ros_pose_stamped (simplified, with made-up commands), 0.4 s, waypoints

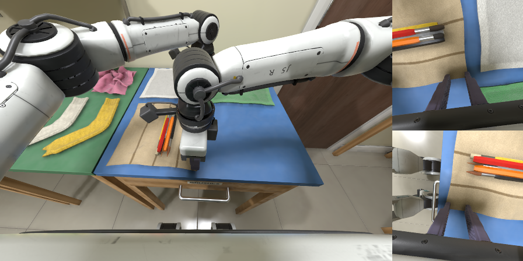R 325 1 817, 0 0 -100, 100 -7 0, 37. L 548 -18 819, 0 0 -100, 100 -8 0, 36. Base. Head 0 52. Camera 145 0 1178, 62 0 -78, 0 -100 0
right_pose: {position: {x: 0.3247, y: 0.0013, z: 0.8170}, orientation: {x: 0.731, y: 0.682, z: 0.000, w: 0.001}}
right_gripper: {position: 0.0371}
left_pose: {position: {x: 0.5484, y: -0.0176, z: 0.8185}, orientation: {x: 0.735, y: 0.678, z: -0.001, w: 0.001}}
left_gripper: {position: 0.0360}
base: {forward: 0.0000, left: 0.0000, turn_left: 0.000}
head: {pan: 0.001, tilt: 0.901}

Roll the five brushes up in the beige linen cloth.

right_pose: {position: {x: 0.3248, y: 0.0014, z: 0.8130}, orientation: {x: 0.731, y: 0.682, z: 0.000, w: 0.001}}
left_pose: {position: {x: 0.5486, y: -0.0174, z: 0.8150}, orientation: {x: 0.735, y: 0.678, z: -0.001, w: 0.001}}
head: {pan: 0.004, tilt: 0.901}
